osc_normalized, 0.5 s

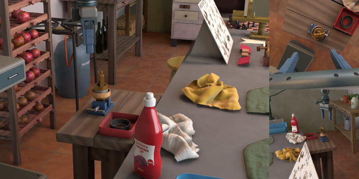R 571 -14 203, 1 0 -100, 56 -83 1, 83. Camera 1193 -1163 565, -35 86 -36, 92 38 2

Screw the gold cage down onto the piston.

[-0.031, -0.002, 0.022, 0.000, 0.000, -0.001, -0.50]
